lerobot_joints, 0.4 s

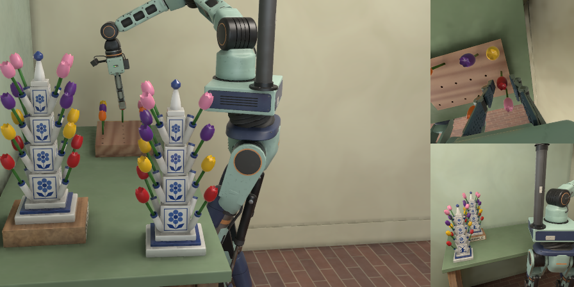R joints 57 68 57 85 -63 70 -7, 516 -237 127, -13 -5 -99, 36 -93 0, 42. Torso joints 425. Base. Camera -264 1878 643, 18 -94 -29, -98 -19 3
{"j1.pos": 57.3, "j2.pos": 68.2, "j3.pos": 57.0, "j4.pos": 85.2, "j5.pos": -63.0, "j6.pos": 69.7, "j7.pos": -6.7, "grip.pos": 30, "t1.pos": 424.7, "forward.pos": 0.0, "left.pos": 0.0, "turn_left.pos": 0.0}

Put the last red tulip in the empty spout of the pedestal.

{"j1.pos": 57.3, "j2.pos": 68.8, "j3.pos": 56.9, "j4.pos": 85.0, "j5.pos": -63.6, "j6.pos": 69.4, "j7.pos": -6.6, "grip.pos": 1, "t1.pos": 424.6, "forward.pos": 0.0, "left.pos": 0.1, "turn_left.pos": 0.0}
